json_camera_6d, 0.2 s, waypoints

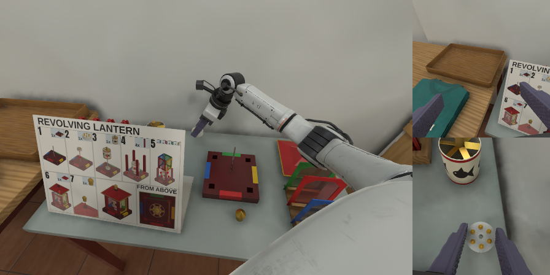R -38 -33 738, -46 52 72, 33 -66 68, 46. L -490 38 166, -27 -18 95, 94 -27 22, 128. Base. Head -30 44. Camera 554, 0 -72 -69
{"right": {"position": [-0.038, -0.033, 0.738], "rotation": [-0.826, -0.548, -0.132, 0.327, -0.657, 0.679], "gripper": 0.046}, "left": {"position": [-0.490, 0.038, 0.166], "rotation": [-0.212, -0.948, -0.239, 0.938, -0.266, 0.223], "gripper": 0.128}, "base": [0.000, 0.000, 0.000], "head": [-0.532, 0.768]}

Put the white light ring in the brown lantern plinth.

{"right": {"position": [-0.038, -0.040, 0.729], "rotation": [-0.826, -0.548, -0.132, 0.328, -0.657, 0.679], "gripper": 0.036}, "left": {"position": [-0.490, 0.038, 0.166], "rotation": [-0.212, -0.948, -0.239, 0.938, -0.266, 0.223], "gripper": 0.128}, "base": [0.000, 0.000, 0.000], "head": [-0.529, 0.768]}
